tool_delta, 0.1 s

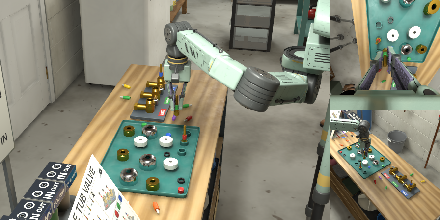R 48 718 1381, 1 100 -1, -99 1 12, 12. Camera 869, 1 47 88, 100 -1 0

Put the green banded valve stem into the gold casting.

R447521501499500500496
